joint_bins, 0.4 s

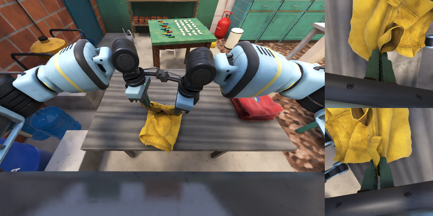R joints 115 30 -86 114 86 -84 5, 448 -59 139, 7 16 -98, 98 -20 4, 6. L joints 109 29 -77 104 87 -90 -27, 482 66 142, 0 -17 -98, -98 20 -4, 3. Torso joints 389. Base. Head 0 54. Camera 194 0 503, 59 0 -81, 0 -100 0

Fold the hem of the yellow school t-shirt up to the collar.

124 125 120 162 100 126 169 17 119 144 125 171 107 137 147 3 128 128 128 128 128 128
